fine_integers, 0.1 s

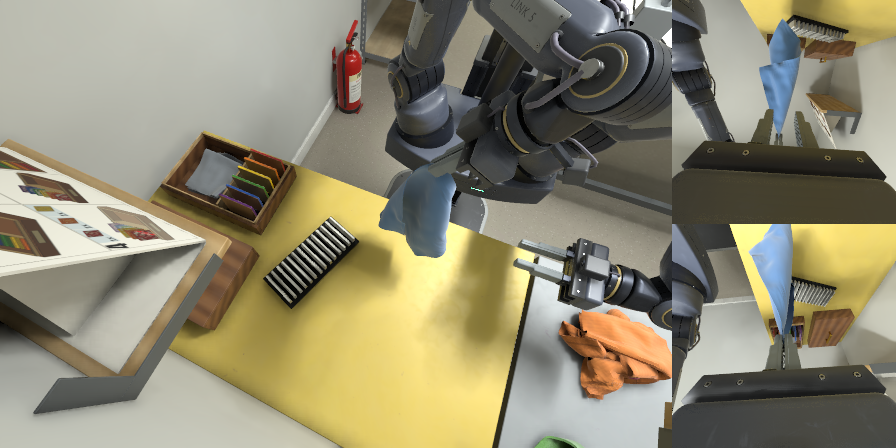R 427 -64 397, 1 -50 -86, 100 1 0, 2. L 427 140 236, 1 -100 -9, 100 1 0, 30. Base. Camera 740 -70 801, -36 -21 -91, -43 90 -4
42738,-6350,39715,19181,19257,-5146,187,42747,14038,23590,12669,12805,-11569,2967,0,0,0

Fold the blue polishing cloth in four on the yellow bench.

42737,-6354,39722,19165,19268,-5145,0,42747,14013,23584,12667,12804,-11573,2967,9,4,-1
